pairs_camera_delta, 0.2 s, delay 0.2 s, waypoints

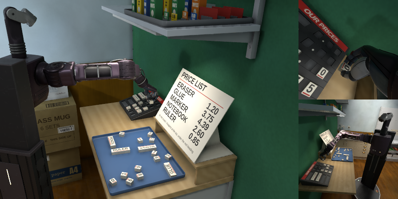R 10 5 1580, 2 95 32, 94 -12 32, 17, tips 13 25 104, 20 55 105, 6 55 105, -9 36 47, -18 35 42. Base. Camera 758, 1 -92 -40

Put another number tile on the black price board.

position x=-1 y=+1 z=+12 rotation rx=-5.4 ry=-27.9 rz=-13.0 grip=-15 thumb thumb_x=+1 thumb_y=+13 thumb_z=-4 index index_x=-2 index_y=-6 index_z=-1 middle middle_x=+0 middle_y=-6 middle_z=-2 ring ring_x=+0 ring_y=+0 ring_z=+0 little little_x=+1 little_y=-1 little_z=+1 | base forward=+0 left=+0 turn_left=+0.0
